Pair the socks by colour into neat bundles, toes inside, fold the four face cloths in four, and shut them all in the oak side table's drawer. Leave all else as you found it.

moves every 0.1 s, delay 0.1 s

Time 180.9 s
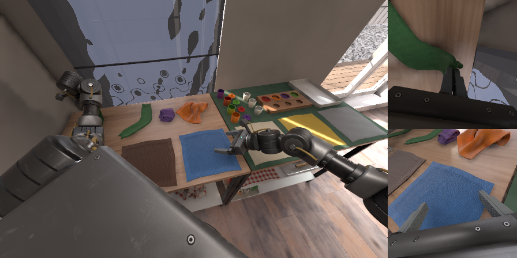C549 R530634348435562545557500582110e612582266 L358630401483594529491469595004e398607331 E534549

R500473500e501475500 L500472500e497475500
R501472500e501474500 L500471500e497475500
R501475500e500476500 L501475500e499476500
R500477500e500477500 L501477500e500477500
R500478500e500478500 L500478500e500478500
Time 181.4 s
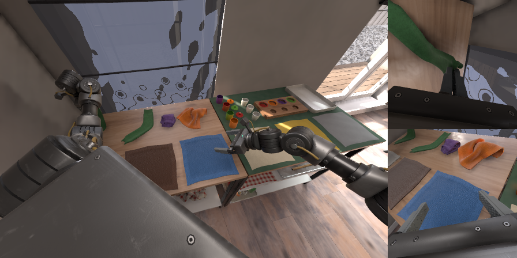C549 R531633348435562545557500582110e612581266 L358628401483594529491469595004e397606331 E534549

R500479500e500479500 L500479500e501479500
R500479499e500479500 L500478500e501479500
R500477499e500478500 L500477500e500478500
R500478500e500478500 L500478499e500478500
R500478500e500478500 L500478499e500477500
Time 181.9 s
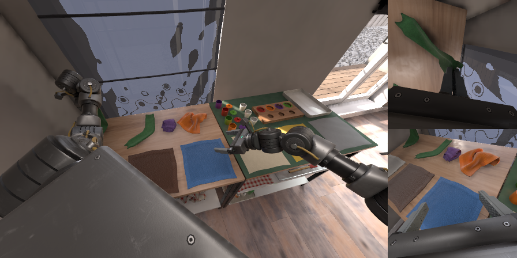C549 R531632348435562545557500582110e612581266 L358628401483594529491469595004e397606331 E534549

R500477500e500477500 L500477500e500477500
R500478500e500478500 L500478500e501478500
R500478500e500478500 L500478500e501478500
R500478499e500478500 L501478500e500478500
R500478499e500478500 L501478500e500478500
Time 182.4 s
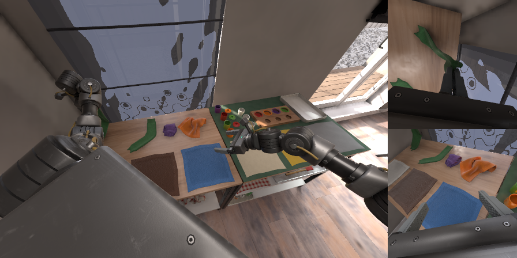C549 R530632348435562545557500582110e612581266 L358629401483594529491469595004e397606331 E534549

R500478500e500478500 L500478499e500478500
R500476500e500477500 L500476499e500477500
R500477500e500477500 L500476500e500477500
R500478499e500478500 L500477500e500478500
R501479500e500478500 L500478500e500479500
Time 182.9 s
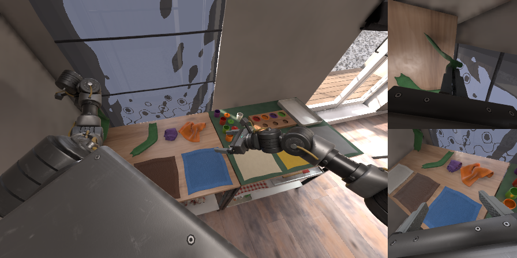C549 R530633348435562545557500582110e612581266 L358628401483594529491469595004e397606331 E534549

R501481500e500480500 L500481500e501480500
R500485500e499482500 L500485500e504482501
R500490499e499488499 L500490499e504487501
hold
hold
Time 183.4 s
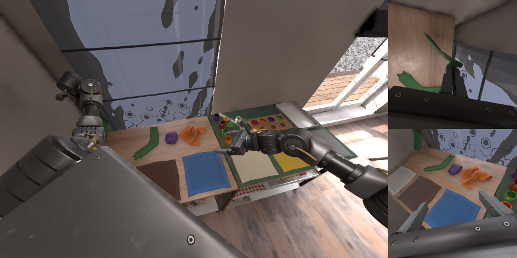C549 R531635347435562545557500582110e612583266 L358631401483594529491469595004e398607331 E534549

hold
hold
R500499500 L500499500
hold
L501499499
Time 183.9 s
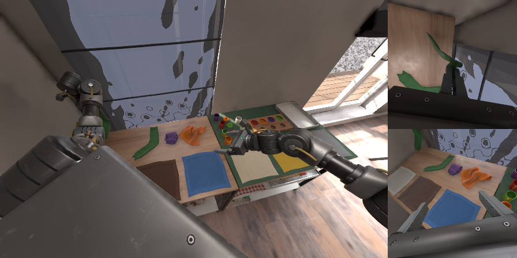C549 R531634348435562545557500582110e612583266 L358630401483594529491469595004e398607331 E534549

L503499498501501500500
L505499495501502501500
L508499492502503501500e499513486
L511499489502504501500e500518482
L514499487503505502500e500519479
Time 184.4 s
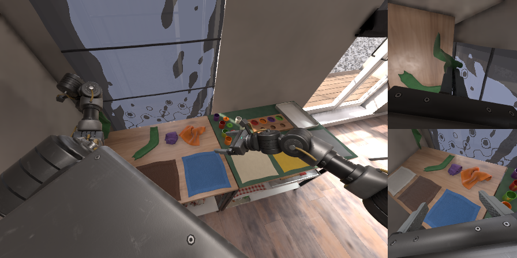C549 R531634348435562545557500582110e612582266 L361630398483593532495467594004e397612326 E534549

L515499485503505503500e498517477
L516500485503505503500
L516500485503505502500e501516479
L517499486503506502500e504516480
L517499486503506502500
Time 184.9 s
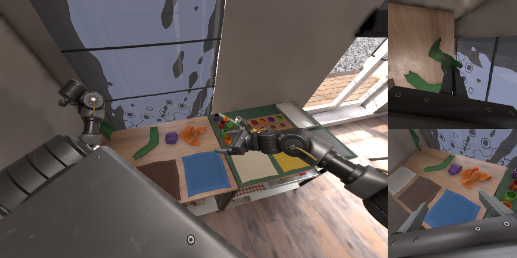C549 R531634348435562545557500582110e612582266 L370630391482590539505461592004e397620315 E534549

L517499486503505503500
L517500486503505503500
L517499486503506503500
L518499487503506502500
L518499487503505502500
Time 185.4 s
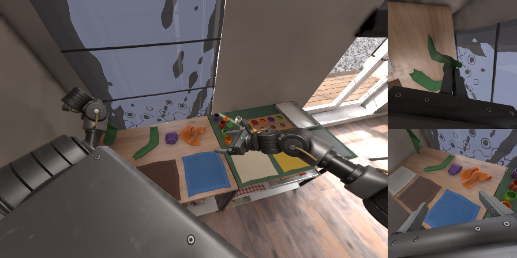C549 R531634348435562545557500582110e612582266 L378629384482587546516457589004e397626305 E534549

L518500487503505502500
L518500487503506502500
L519500487503506501500
L519499487502506501500
L519500488502505501500
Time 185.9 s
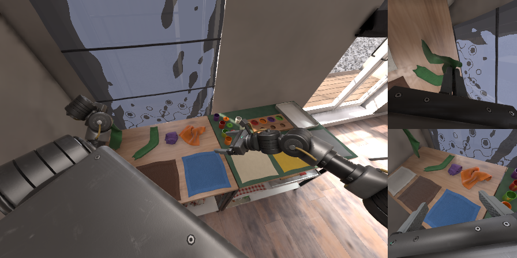C549 R531634348435562545557500582110e612582266 L387629377484584552526453584004e399630296 E534549

L519501488502505500500e501505486
L520501488502506500500
L520500488502506500500
L520501488502505500500
L520501489501505500500
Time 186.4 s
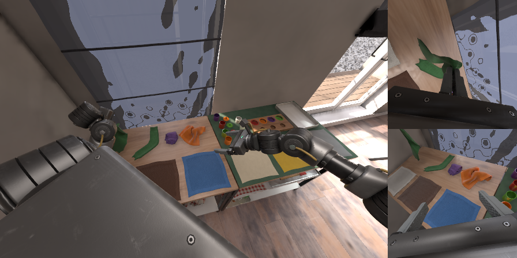C549 R531634348435562545557500582110e612582266 L397630371488582556534450580004e400633289 E534549

L521501489501506500500
L521501489502506500500e503504487
L521501489502506500500e499501486
L520501489502505500500e499501487
L520501490502505500500e503503488
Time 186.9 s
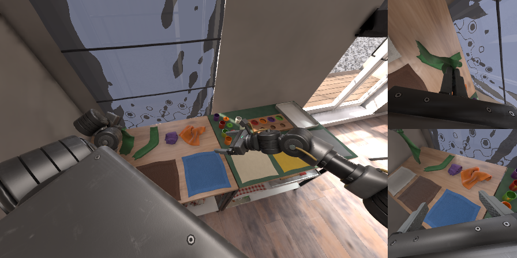C549 R531634348435562545557500582110e612582266 L408630365494580560542448574004e401634282 E534549

L518502491502505500500
L515501493501504501500
L511501495501503500500
L507500497
L504500499500501500500
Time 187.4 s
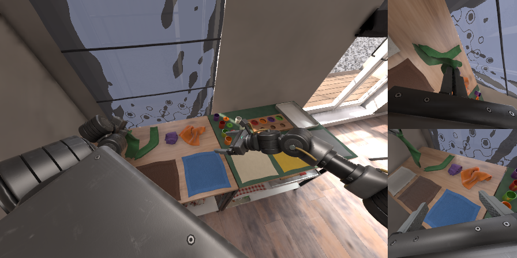C549 R531634348435562545557500582110e612582266 L415631362497579562546446571004e403636278 E534549

hold
L500500500
hold
hold
hold
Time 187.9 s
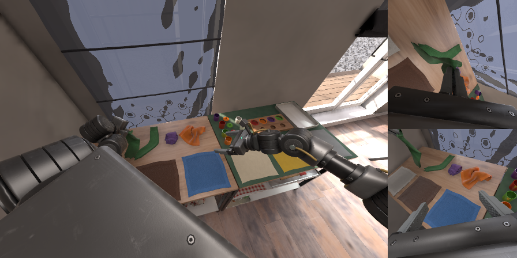C549 R531634348435562545557500582110e612582266 L415631362497579561547447571004e403636278 E534549

hold
hold
hold
hold
hold
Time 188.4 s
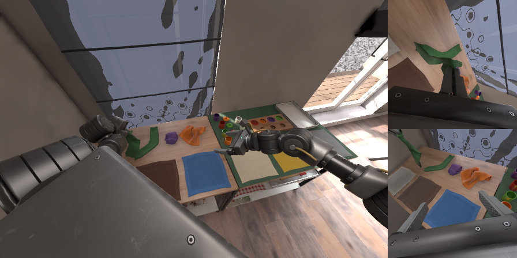C549 R531634348435562545557500582110e612582266 L415631362497579561547447571004e403636278 E534549

hold
hold
hold
hold
hold
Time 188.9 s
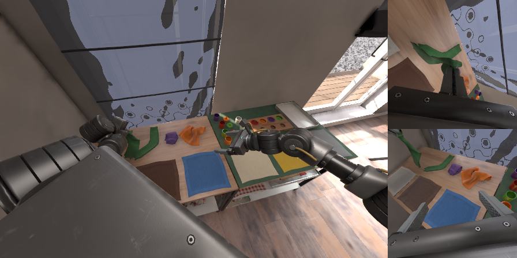C549 R531634348435562545557500582110e612582266 L415631362497579561547447571004e403636278 E534549

hold
hold
hold
hold
hold
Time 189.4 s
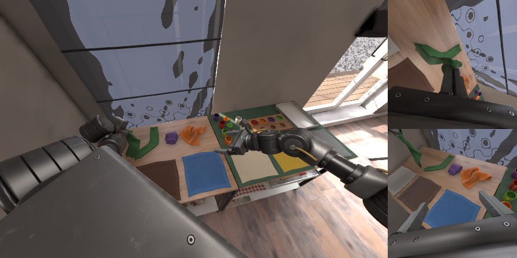C549 R531634348435562545557500582110e612582266 L415631362497579561547447571004e403636278 E534549

hold
hold
hold
hold
hold
hold
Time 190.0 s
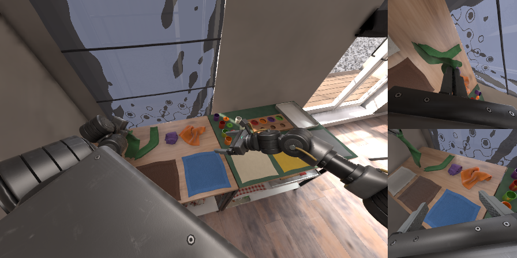C549 R531634348435562545557500582110e612582266 L415631362497579561547447571004e403636278 E534549

hold
hold
hold
hold
hold
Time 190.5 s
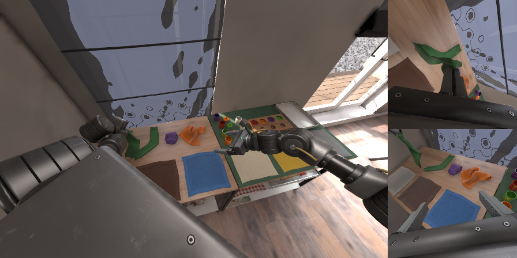C549 R531634348435562545557500582110e612582266 L415631362497579561547447571004e403636278 E534549

hold
hold
hold
hold
hold
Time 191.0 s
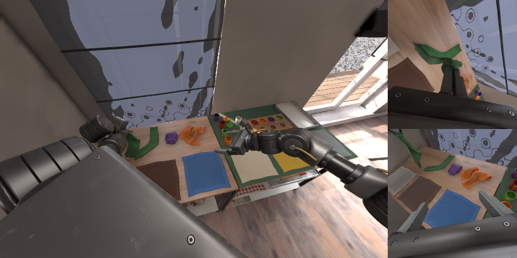C549 R531634348435562545557500582110e612582266 L415631362497579561547447571004e403636278 E534549

hold
hold
hold
hold
hold
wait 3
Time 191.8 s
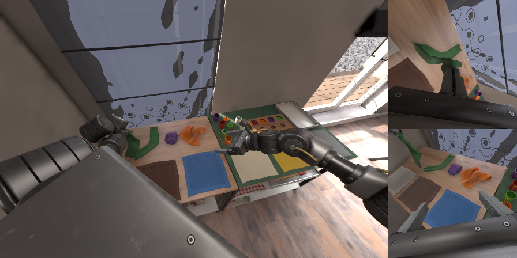C549 R531634348435562545557500582110e612582266 L415631362497579561547447571004e403636278 E534549

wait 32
L501501499
L502503499
L503506499
L504508500499500500500
L505510500498500500500
L506511500498500500500
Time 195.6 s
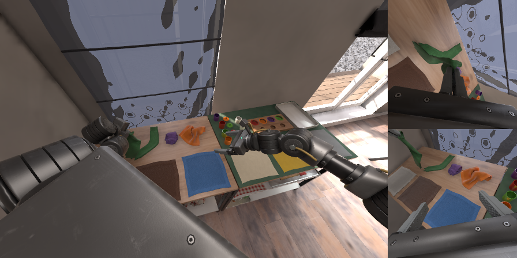C549 R531634348435562545557500582110e612582266 L416634362497579561547447571004e405637277 E534549

L505512501
L504512502499500500500
L502511505
L501510508
L501510510
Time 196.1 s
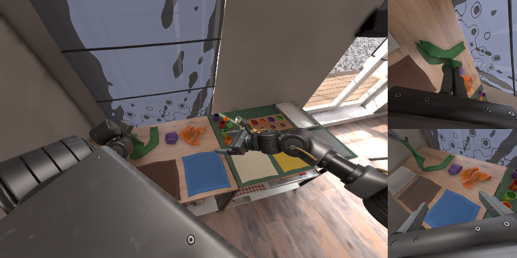C549 R531634348435562545557500582110e612582266 L418640363497581559547449572004e410639277 E534549

L500510510
L500510510
L500510509499500500500
L501509509498499499500
L501509509498499499500
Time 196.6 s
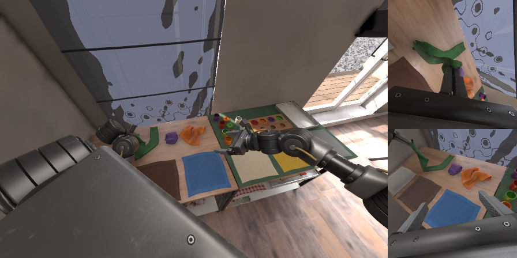C549 R531634348435562545557500582110e612582266 L418645368497581558546449573004e416641281 E534549

L501509509498499499500
L501510508498499500500
L501509509498499500500
L502510509498499499500
L501509509498499499500
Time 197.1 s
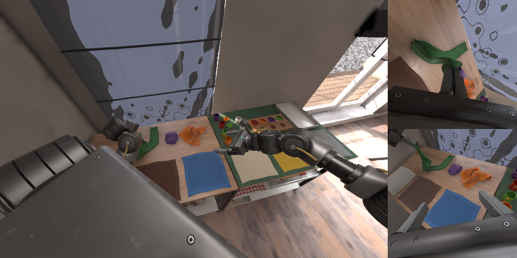C549 R531634348435562545557500582110e612582266 L419650373497583555545452575004e421642286 E534549

L501509509497499499500
L501509509
L501509509498499499500
L502509509498499499500
L501508510498499500500
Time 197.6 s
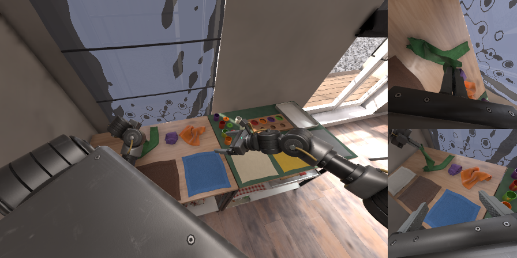C549 R531634348435562545557500582110e612582266 L420655378498586552542454578004e426642291 E534549

L501508510498499500500
L501508509497499500500
L501508508498499499500
L501506507498499499500
L501504506
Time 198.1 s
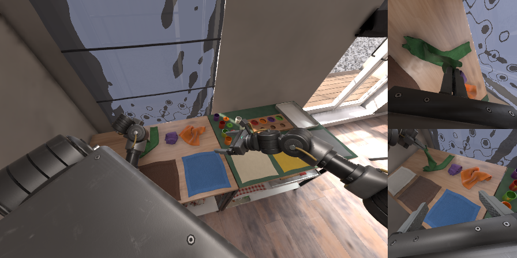C549 R531634348435562545557500582110e612582266 L420659382498588548540456580004e431642296 E534549

L500502504
hold
L500500500
L500500500
hold
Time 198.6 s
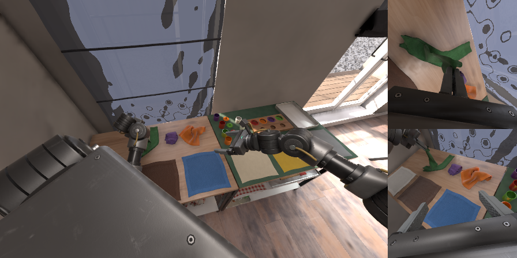C549 R531634348435562545557500582110e612582266 L421660384498588547540457581004e432642297 E534549

hold
L501501501
L501502502499499500500
L503503504499498499500
L503504506499498499500
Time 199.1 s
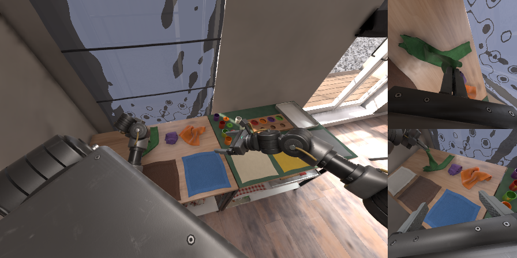C549 R531634348435562545557500582110e612582266 L421661385497588547539458582004e432642298 E534549

L505506508499497498500
L505507509499497499500
L506507510499497499500
L505507510498497498500
L504508509498496498500
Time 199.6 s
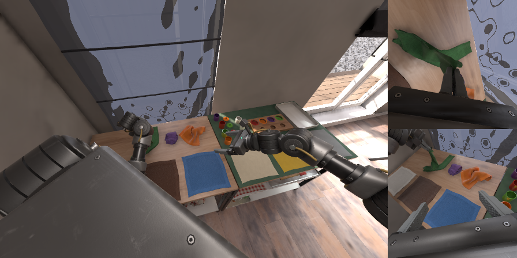C549 R531634348435562545557500582110e612582266 L423664389498589545534458584004e438641303 E534549

L504508509499496498500
L504508509499497499500
L504508510498497499500
L503508509498497498500
L503508509499496498500
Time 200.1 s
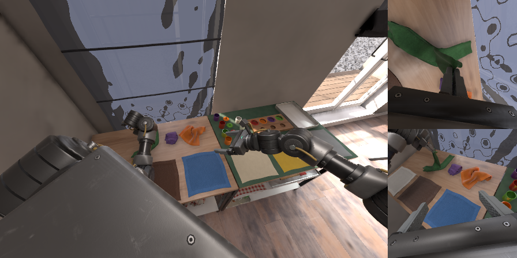C549 R531634348435562545557500582110e612582266 L425668394498591542528460588004e445639308 E534549

L503508509499496498500
L502509509499496499500
L501509509499496499500
L502509509499495498500
L501508509499494498500e518491514
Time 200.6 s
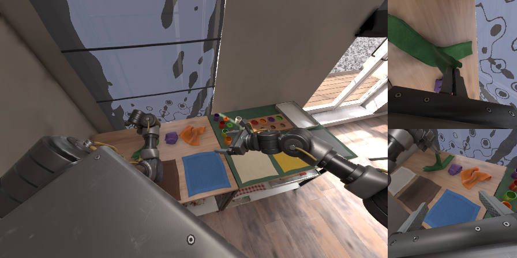C549 R531634348435562545557500582110e612582266 L426673399498592540520461590004e454636314 E534549

L501509509500494498500e518491513
L501509509500494499500e517492512
L501509509500494499500
L501508509499494498500
L501510508499494498500
